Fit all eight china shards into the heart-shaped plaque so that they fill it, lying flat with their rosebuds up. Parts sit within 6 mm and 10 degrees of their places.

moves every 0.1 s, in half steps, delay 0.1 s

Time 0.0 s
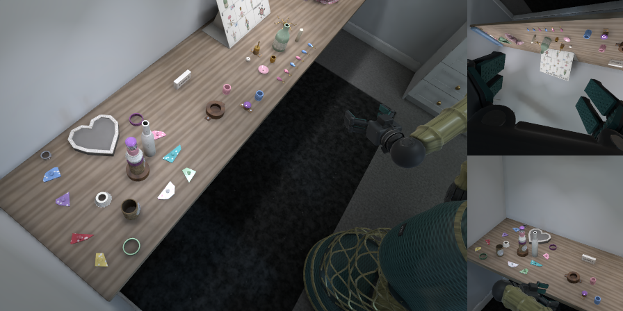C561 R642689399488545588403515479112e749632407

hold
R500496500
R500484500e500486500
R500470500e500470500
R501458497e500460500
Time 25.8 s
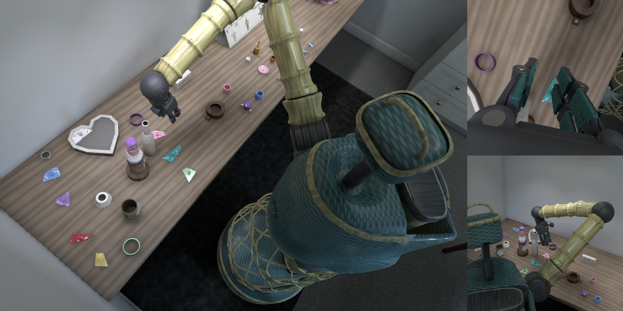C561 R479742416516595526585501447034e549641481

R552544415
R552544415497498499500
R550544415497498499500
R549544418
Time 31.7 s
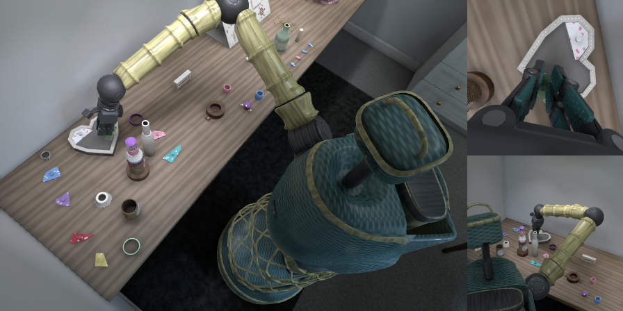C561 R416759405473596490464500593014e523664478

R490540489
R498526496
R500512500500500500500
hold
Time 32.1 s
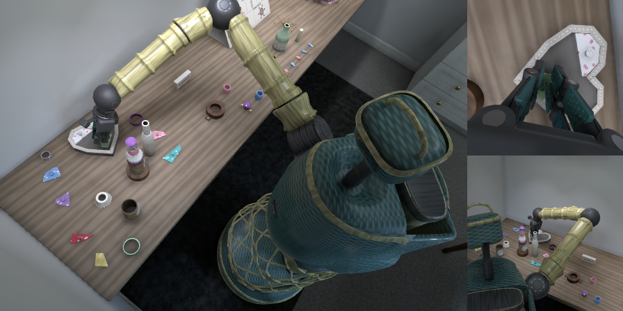C561 R413768403472595488458500591014e519668476

hold
hold
R501502497
R501506497
R502510499
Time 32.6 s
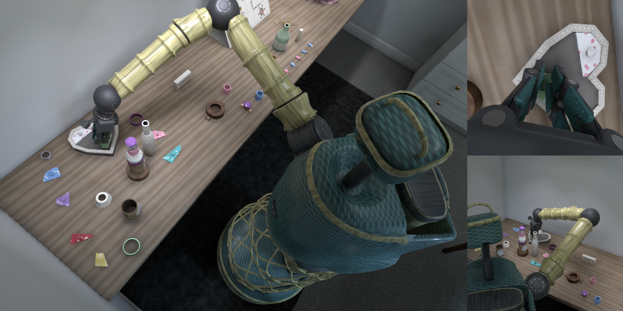C561 R412769403472595488458500591014e518669475

R502510499500498500500
R502510499
R502510499
R502510499
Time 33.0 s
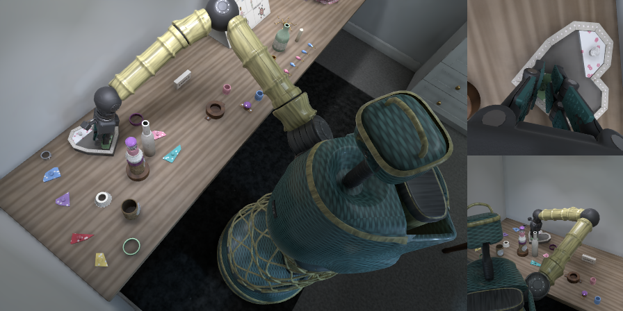C561 R413771403473595487458500591014e518670475

R499510498
R499510498
R500508500
R500498500
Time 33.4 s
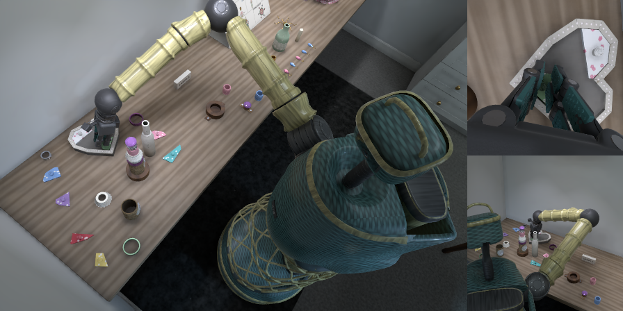C561 R413773403473595487458500591014e517670475

hold
hold
hold
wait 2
R505500496
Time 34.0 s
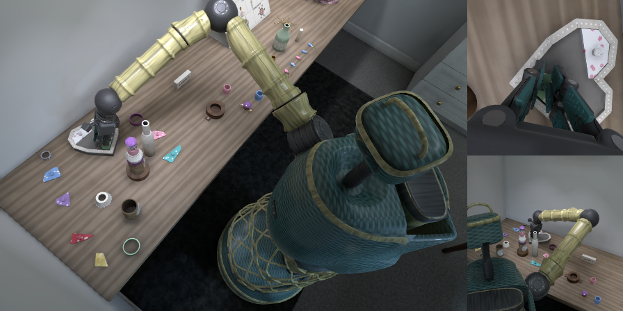C561 R413773403473595487458500591014e517670475

R506500495500500500507
R505498496
R502498499500500500510
R500498500500500500509
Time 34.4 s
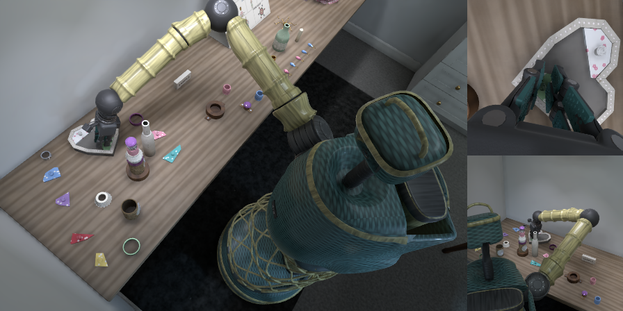C561 R413773402473595487458500591014e517670475

hold
hold
hold
hold
R501480497
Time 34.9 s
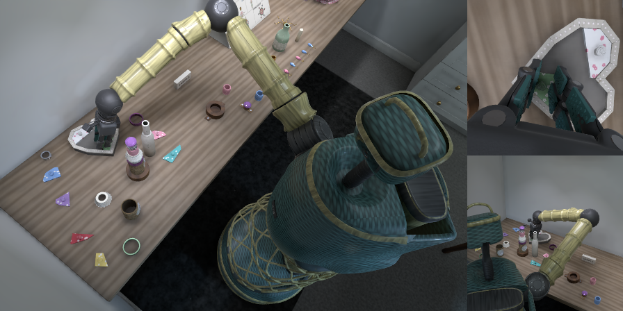C561 R413773402473595487458500591023e517670475

R498460496
R484442486500502500500
R467440474499504503504
R448454457499504503500
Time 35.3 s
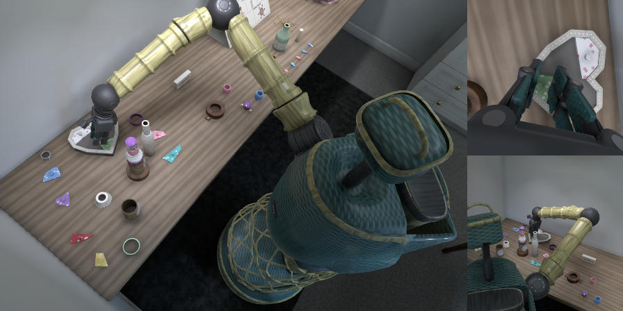C561 R411764400472595487459500591023e518668475

R433468444499504503507
R425484437498504505500
R422492436498506505500
R423500438498506505500
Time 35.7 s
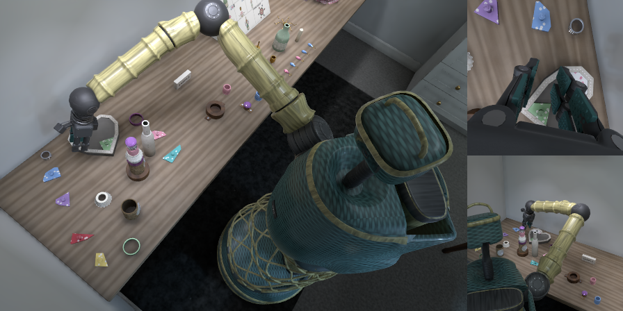C561 R396758388469594487461500592031e509665463

R423504438498504505500
R424510441498504505500e449514427
R431512445498506505503
R444514454
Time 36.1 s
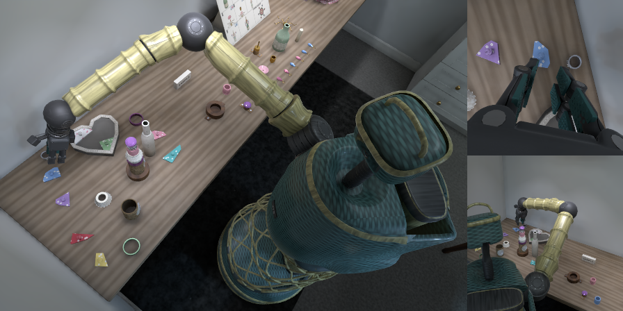C561 R380759375467593487465501594031e496668447

R459514467500502504500
R476516483
R490516494
hold
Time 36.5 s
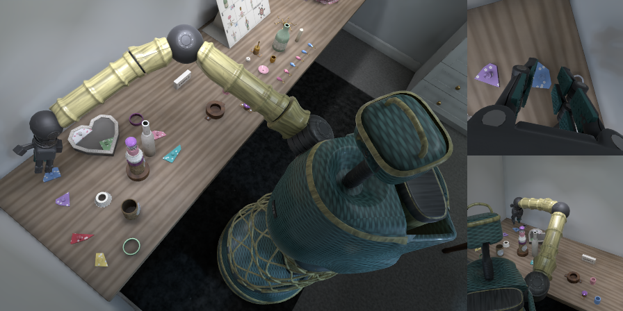C561 R372763369465593487466500594034e490673437

hold
hold
hold
R497524499
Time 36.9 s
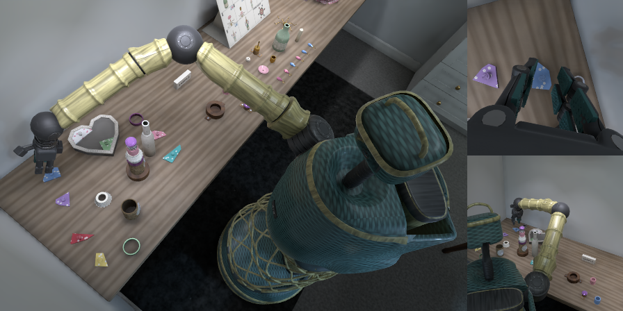C561 R372763369465593487466500594034e489673437

R493546499
R490556498
R492548497
R494534496
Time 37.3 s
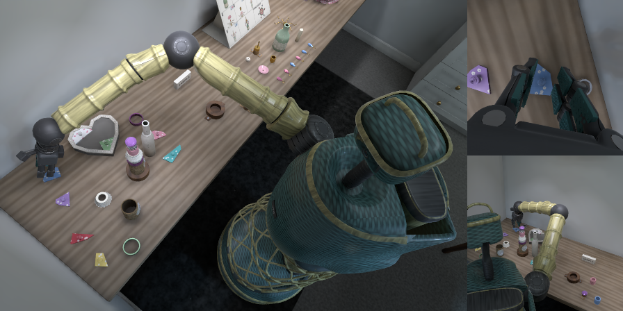C561 R370773369465593487466500594034e487678436

R496524497500500500493
R499514498
R500506500
hold
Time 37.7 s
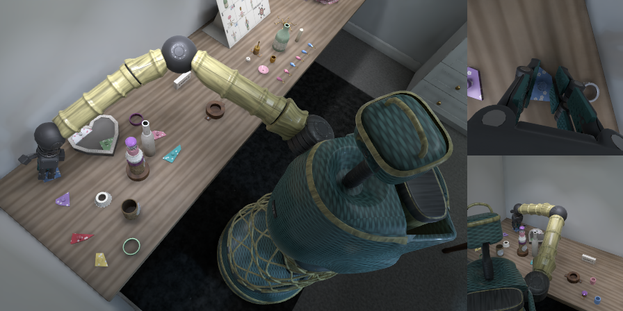C561 R369778369465593487466500594027e486682434

R501500497501500502481
hold
R500500500500500500500
hold
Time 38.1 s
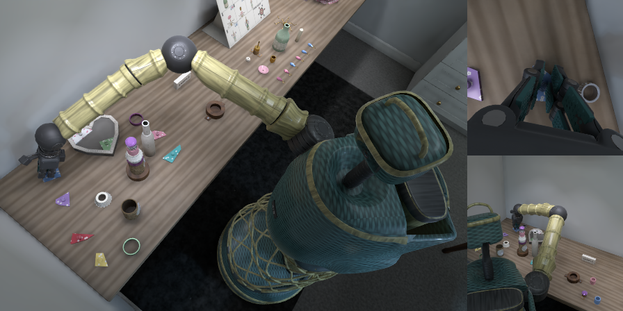C561 R369778368464593487466500594013e486681434

hold
hold
R502480499
R503458501500502500500e507474501
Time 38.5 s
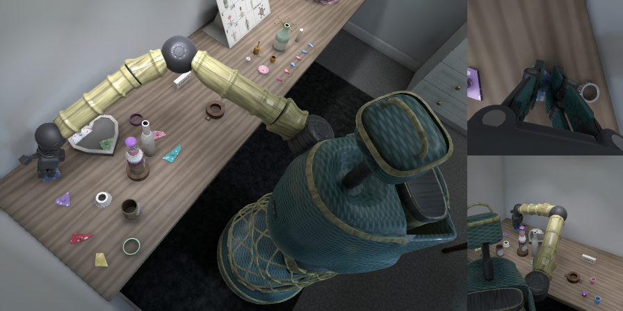C561 R369778369464593487466500594013e486682434

R508438512500512500500e516456506
R519432524500524500500e525440510
R531440545500538500500e533432517
R540454558502548499500
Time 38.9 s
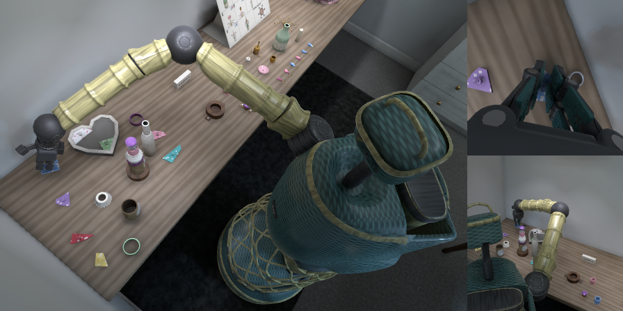C561 R372765373462592492479500598013e489673436

R544472567502552499500
R549484572501554497500
R549490574501554497500
R549494574502554499500
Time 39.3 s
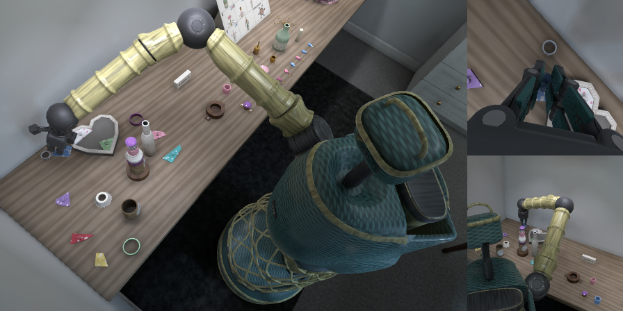C561 R382759388463593506518501598013e497659440

R550498571502554499500
R550498571502554499500
R551500573502554499500e522468505
R552504575501554497500e521470503
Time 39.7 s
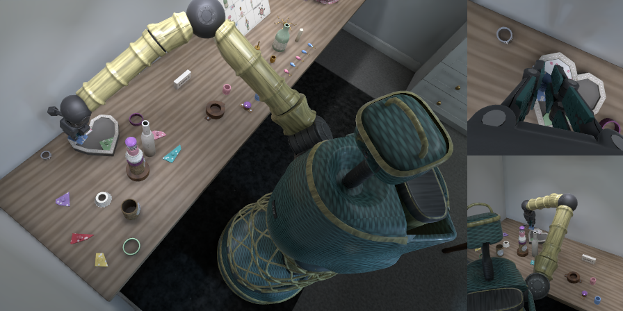C561 R393759404468592520555501584013e503651444

R551506573501554497500e519478506
R550508571502554499500
R549514568502552499500
R544516563502546499500
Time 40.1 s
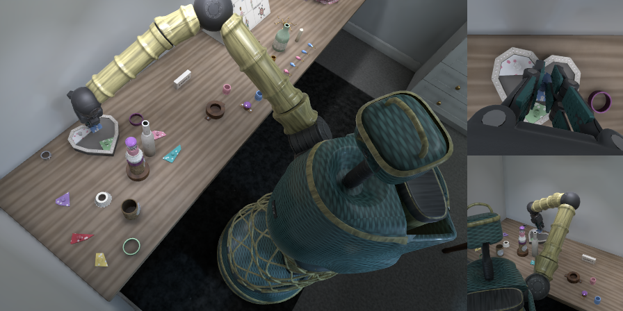C561 R404761420478593531583501555013e508646446

R535524550501532497500
R526528534499518498500
R514526520502510499500
R505520506
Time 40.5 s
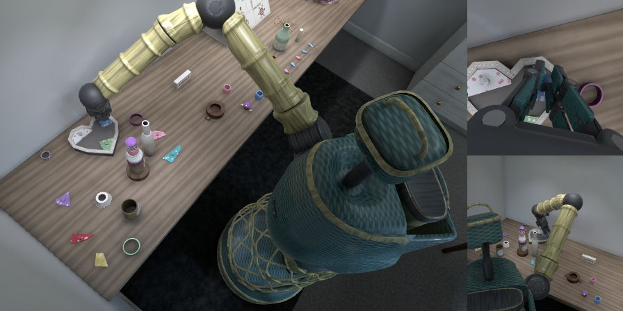C561 R410766429486593535593500536013e510646449

hold
hold
hold
hold
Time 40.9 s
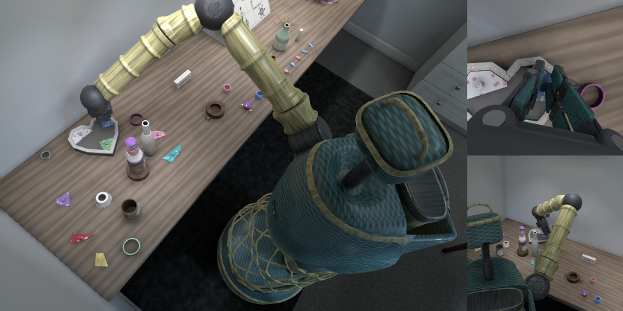C561 R411768430487592536593500536013e509647448

R499500498
R501504497
R501508497
R501510497
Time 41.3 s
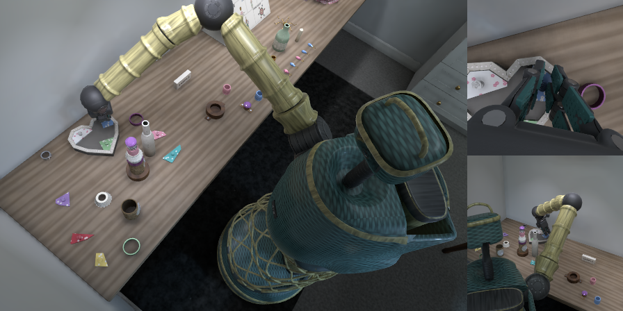C561 R411769429487592536593500536013e509647448

R499510498
R502510499
R502510499
R502510499
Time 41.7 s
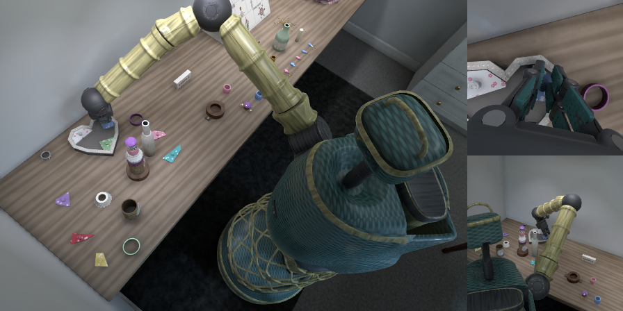C561 R411771429487592536593500536013e508648448

R500510500
R500510500
hold
R500498500
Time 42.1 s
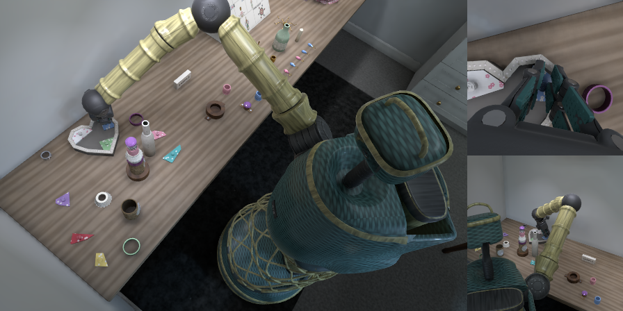C561 R411773429487592536593500536013e507649448

hold
R502498499
hold
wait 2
R501500502500498500500
